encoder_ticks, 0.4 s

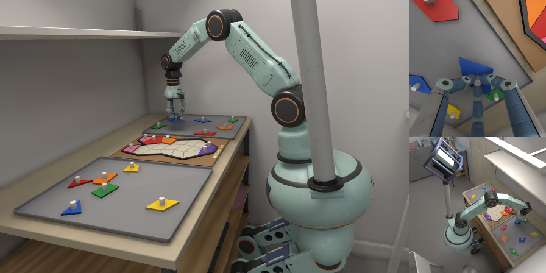R joints 28 31 78 6 61 -47, 496 -267 72, 1 0 -100, 96 27 1, 8, tips 0 -13 146, 10 6 145, -10 6 146. Torso joints 154. Base. Camera -13 917 404, 28 -90 -33, -96 -28 -4
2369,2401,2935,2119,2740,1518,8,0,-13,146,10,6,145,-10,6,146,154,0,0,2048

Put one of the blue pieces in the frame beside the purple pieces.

2356,2365,2992,2117,2717,1603,0,0,1,138,-8,-4,133,9,-5,133,154,0,0,2048
